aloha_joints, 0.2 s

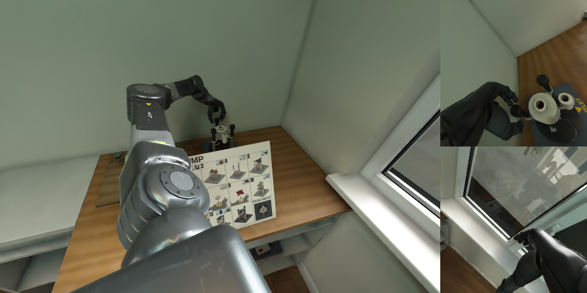R joints 107 49 -65 108 -100 103 -125, 442 -211 1308, 0 0 -100, 100 0 0, 96, tips 15 -12 123, 21 106 124, 4 106 125, -13 107 122, -28 104 102. L joints 55 91 -71 48 128 -49 -46, 330 779 1007, 0 0 -100, -98 -19 0, 40, tips 16 -19 124, 24 -75 126, 6 -74 125, -10 -41 62, -22 -40 55. Torso joints 383. Base. Head 65 41. Camera 27 79 1484, 32 69 -65, 91 -42 0
[0.964, 1.585, -1.248, 0.830, 2.226, -0.859, -0.799, 0.42, 0.016, -0.019, 0.124, 0.024, -0.075, 0.126, 0.006, -0.074, 0.125, -0.010, -0.041, 0.062, -0.022, -0.040, 0.055, 1.875, 0.855, -1.142, 1.879, -1.737, 1.793, -2.184, 1.00, 0.015, -0.012, 0.123, 0.021, 0.106, 0.124, 0.004, 0.106, 0.125, -0.013, 0.107, 0.122, -0.028, 0.104, 0.102, 0.383, 0.000, 0.000, 0.000, 1.136, 0.712]

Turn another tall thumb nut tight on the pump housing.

[0.964, 1.585, -1.248, 0.830, 2.226, -0.859, -0.799, 0.42, 0.015, -0.019, 0.124, 0.024, -0.075, 0.126, 0.006, -0.074, 0.125, -0.010, -0.041, 0.065, -0.021, -0.039, 0.058, 1.875, 0.855, -1.142, 1.879, -1.737, 1.793, -2.184, 1.00, 0.015, -0.012, 0.123, 0.021, 0.106, 0.124, 0.004, 0.106, 0.125, -0.013, 0.107, 0.122, -0.028, 0.104, 0.102, 0.383, 0.000, 0.000, 0.000, 1.136, 0.712]
